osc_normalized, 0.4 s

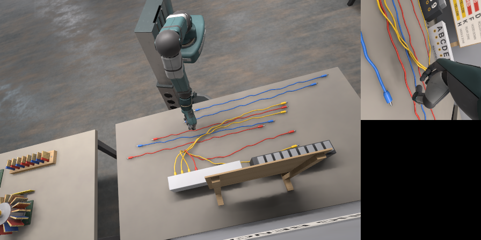R 108 -380 890, -38 -13 -92, 64 -75 -16, 6, tips 17 32 106, 18 62 108, 6 43 74. Base. Camera 372 -839 2004, -25 39 -89, 96 21 -18

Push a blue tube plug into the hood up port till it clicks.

[-0.109, 0.241, -0.046, -0.083, -0.198, -0.335, 0.88, 0.000, 0.000, 0.000, 0.000, 0.000, 0.000, 0.000, 0.000, 0.000, 0.000, 0.000, 0.000]
